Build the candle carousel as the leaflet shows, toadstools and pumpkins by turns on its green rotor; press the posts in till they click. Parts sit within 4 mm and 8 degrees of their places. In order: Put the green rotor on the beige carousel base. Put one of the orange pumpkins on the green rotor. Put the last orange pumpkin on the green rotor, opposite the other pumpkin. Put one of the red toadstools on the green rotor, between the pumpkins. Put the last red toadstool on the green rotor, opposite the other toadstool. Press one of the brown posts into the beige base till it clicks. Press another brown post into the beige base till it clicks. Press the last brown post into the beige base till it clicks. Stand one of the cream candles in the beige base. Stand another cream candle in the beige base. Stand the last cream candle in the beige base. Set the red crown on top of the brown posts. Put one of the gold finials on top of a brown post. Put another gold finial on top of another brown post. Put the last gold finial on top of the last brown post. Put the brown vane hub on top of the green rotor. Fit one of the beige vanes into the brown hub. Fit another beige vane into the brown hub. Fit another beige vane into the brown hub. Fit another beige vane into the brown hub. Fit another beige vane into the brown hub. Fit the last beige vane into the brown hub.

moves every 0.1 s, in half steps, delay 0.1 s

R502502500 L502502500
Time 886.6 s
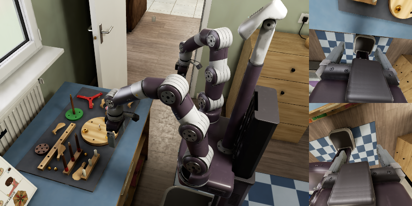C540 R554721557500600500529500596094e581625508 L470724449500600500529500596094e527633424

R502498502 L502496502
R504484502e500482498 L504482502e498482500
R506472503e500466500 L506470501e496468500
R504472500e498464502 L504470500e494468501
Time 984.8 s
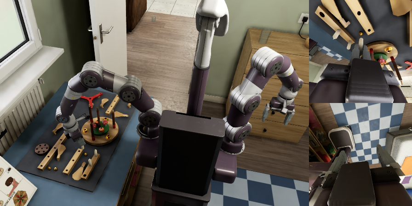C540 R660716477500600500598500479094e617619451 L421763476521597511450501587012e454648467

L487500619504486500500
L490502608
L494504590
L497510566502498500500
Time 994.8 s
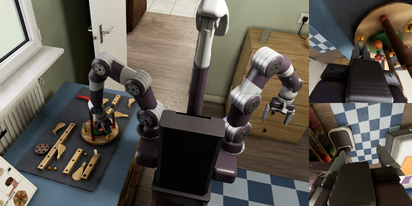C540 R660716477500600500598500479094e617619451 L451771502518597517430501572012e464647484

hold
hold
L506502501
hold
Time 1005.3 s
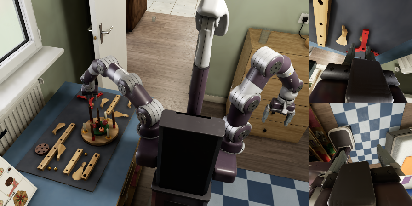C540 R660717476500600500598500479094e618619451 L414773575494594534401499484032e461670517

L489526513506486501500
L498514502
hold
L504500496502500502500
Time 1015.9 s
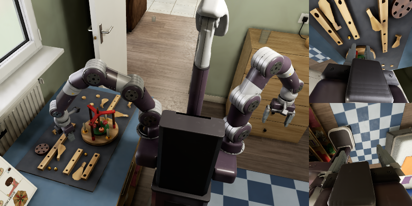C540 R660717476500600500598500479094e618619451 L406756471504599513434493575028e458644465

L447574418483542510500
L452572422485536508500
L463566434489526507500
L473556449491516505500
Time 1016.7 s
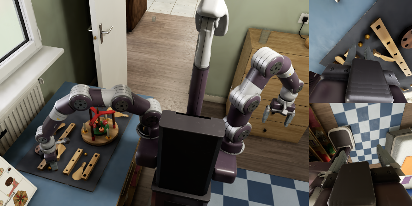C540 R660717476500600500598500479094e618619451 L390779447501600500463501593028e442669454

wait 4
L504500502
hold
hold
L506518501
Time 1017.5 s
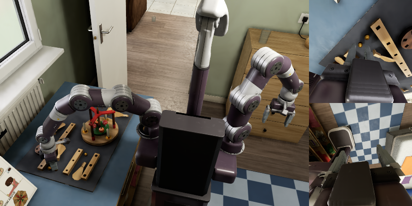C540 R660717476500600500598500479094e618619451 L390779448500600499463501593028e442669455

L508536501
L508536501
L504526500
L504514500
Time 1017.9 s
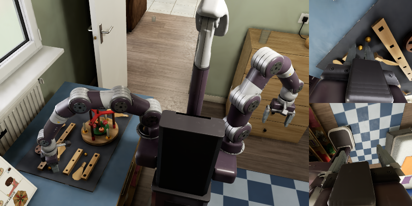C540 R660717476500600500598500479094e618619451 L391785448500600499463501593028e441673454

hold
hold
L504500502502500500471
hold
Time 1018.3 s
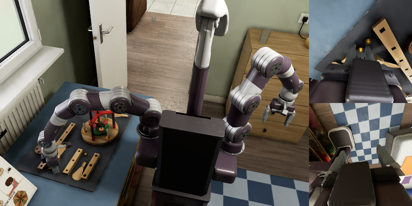C540 R660717476500600500598500479094e618619451 L390787448500600499463500593028e440675454

hold
hold
L506496501
L508478501
L509460507
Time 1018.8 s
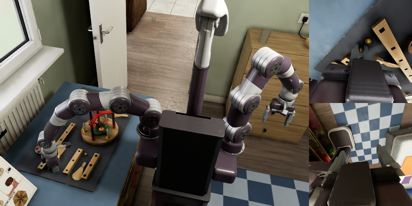C540 R660717476500600500598500479094e618619451 L390787448500600500463500593014e441675454

L522446522
L538438542
L552430560500500500500
L561424571500498500500
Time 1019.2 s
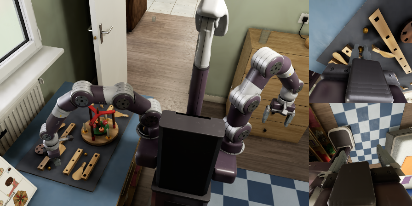C540 R660717476500600500598500479094e618619451 L394776453499600500463500593014e445663457

L568422578
L570422580
L570424580
L570426580
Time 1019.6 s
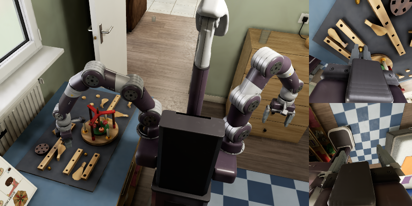C540 R660717476500600500598500479094e618619451 L408759469498600499462500593014e458646467

L572432580
L570440578
L561456569500500498500
L550476556
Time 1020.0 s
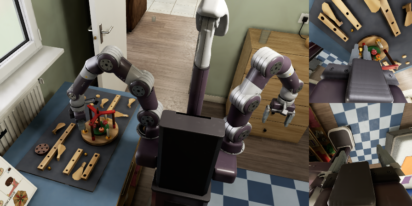C540 R660717476500600500598500479094e618619451 L422744487498600499462500593014e474633475

L538496540
L525510527
L515510512
L506504503
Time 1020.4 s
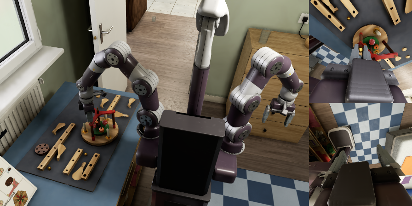C540 R660717476500600500598500479094e618619451 L430742496499600499462500593014e479631479

hold
hold
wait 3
L504504498500500498500
L504510498
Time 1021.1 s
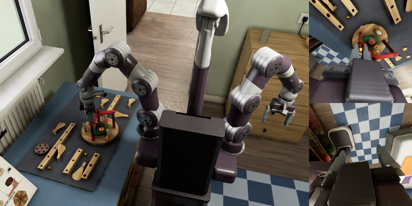C540 R660717476500600500598500479094e618619451 L430743496499600499462500593014e479631479

L504512498
L504510498
L504508498
L504510500
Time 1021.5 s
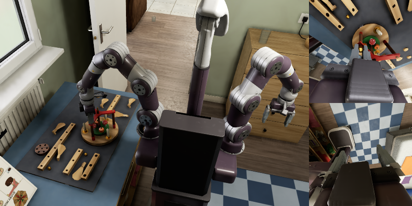C540 R660717476500600500598500479094e618619451 L430745496500600500462500593014e477632479

L504510500
L502510500
L502510498
L504508498
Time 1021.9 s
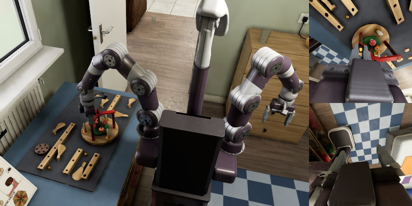C540 R660717476500600500598500479094e618619451 L430747496500600500462501593014e476633480

L504504498
L504504500
hold
R502504498 L504502498500500500500
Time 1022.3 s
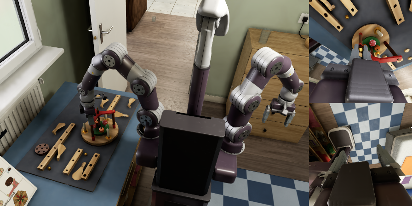C540 R660717476500600500598500479094e618619451 L430748496500600500462500593014e475634480

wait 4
L504502500
L504502500500500500514
hold
L504502498500500498500
R504502500
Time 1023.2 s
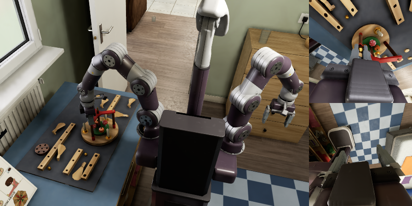C540 R660717475500600500598500479094e618619451 L430748496500600500462500593014e475634480

L504502500
hold
hold
L504488498
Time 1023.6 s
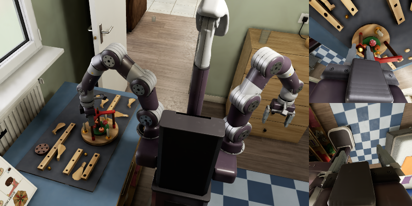C540 R660717475500600500598500479094e618619451 L430748496501600500462500593028e475634480

L504468498
L498460496
L489464487
L471480473500504500500
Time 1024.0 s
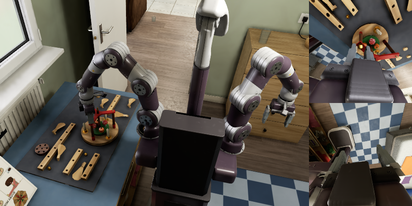C540 R660717475500600500598500479094e618619451 L430743496501600500462500593028e478631478

L454502457498512500500
L440526443498520500500
L431546432500526502500
L428558426500530502500
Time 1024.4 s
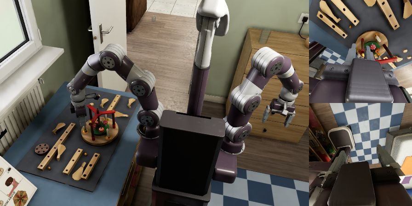C540 R660717475500600500598500479094e618619451 L420742487501600500470501595028e472634475

L428564424500534502500
L428568424498536502500
L430570424498536502500
L432572426500534502500
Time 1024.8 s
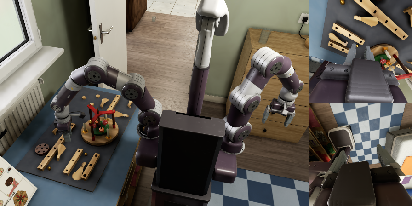C540 R660717475500600500598500479094e618619451 L403756471502600500494500600028e456646468

L433572428500532504500
L439566433498530504500
L448560442498524504500
L464550460500516504500
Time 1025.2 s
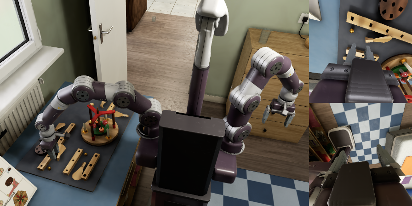C540 R660717475500600501598500479094e618619451 L388771455502600499519500598028e444664459

L481538476500510504500
L493524487
L500510496
hold
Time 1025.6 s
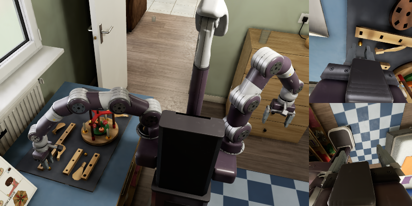C540 R660717475500600501598500479094e618619451 L382779448501600499527501596028e440675455

hold
L506502501500500500500
L504512500
L504522502
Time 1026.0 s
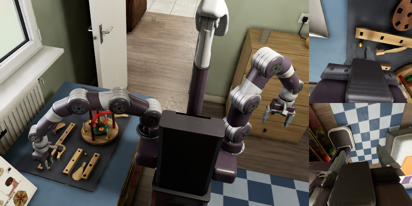C540 R660717475500600500598500479094e618619451 L382780448500600499527501596028e439675455

L504528502
L506528501
L506522501
L506516501
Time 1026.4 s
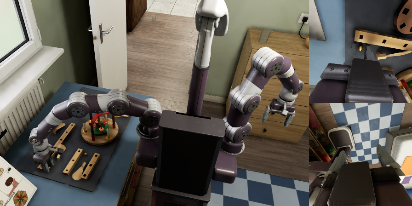C540 R660717475500600500598500479094e618619451 L382785449501600499527501596028e438680455

hold
hold
hold
L506500501502500502472
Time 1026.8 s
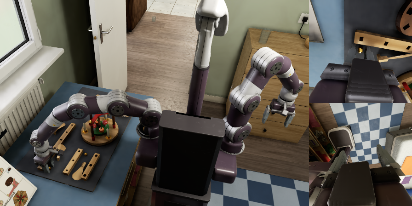C540 R660717475500600500598500479094e618619451 L382788449501600499527501596028e438682455

hold
L506498501500500500500
hold
L508490505
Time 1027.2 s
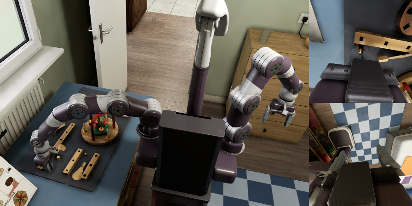C540 R660717475500600500598500479094e618619451 L382788448500600500527500596015e438681455

L511474509
L515454524
L523440543
L533432564
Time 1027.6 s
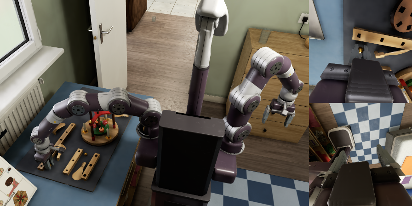C540 R660717475500600500598500479094e618619451 L383782451500600499527501596015e439676457

L541428581
L549428590
L550432594
L552438598
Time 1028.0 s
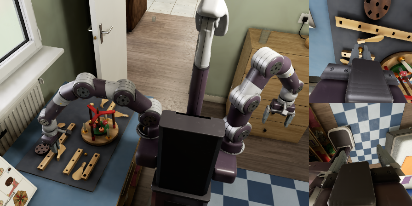C540 R660717475500600500598500479094e618619451 L390767467499600499527501596015e447659466

L551442602
L553446604
L555452605
L557456605
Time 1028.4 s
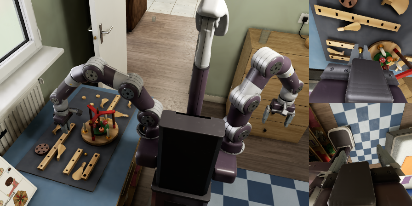C540 R660717475500600500598500479094e618619451 L400754489499600499527501596015e457648478

L557460607
L557462605
L555466603
L548474592
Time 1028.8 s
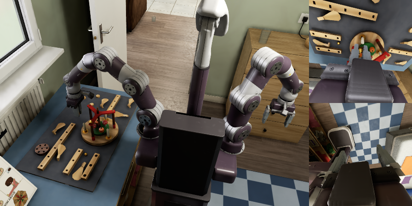C540 R660717475500600500598500479094e618619451 L412745512499600499527501596015e466642488

L540484577
L532494556
L522506537
L514510520
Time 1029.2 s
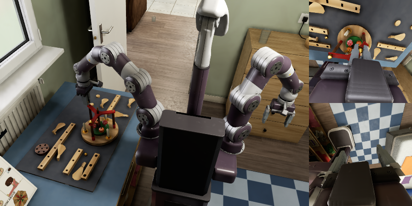C540 R660717476500600500598500479094e618619451 L420741529500600499527501596015e471641496

hold
hold
hold
L504500498
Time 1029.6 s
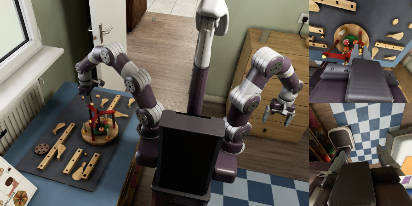C540 R660717476500600500598500479094e618619451 L421743532500600500527500596015e471642497

hold
hold
L504500496
hold
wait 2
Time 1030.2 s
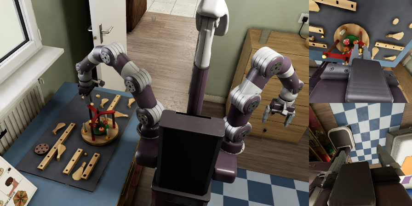C540 R660717476500600500598500479094e618619451 L421743532500600500527500596015e471642497

L502502498
L502506498500500502500
L504510498
L504510498
L504510498
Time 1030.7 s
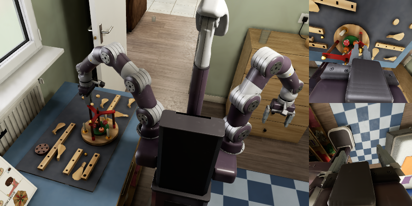C540 R660717476500600500598500479094e618619451 L421744532499600500527501596015e471642498

L504510498
L504510498
L504510498
L502510498
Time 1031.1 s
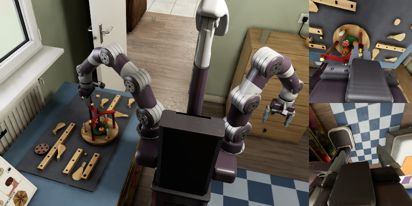C540 R660717476500600500598500479094e618619451 L421746532499600500527501596015e470643498

L504510498
L504506498
hold
hold
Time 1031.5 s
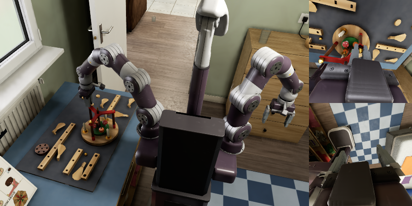C540 R660717476500600500598500479094e618619451 L421748532499600500527501596015e470644499

L504500498500500500513
hold
L504500498
hold
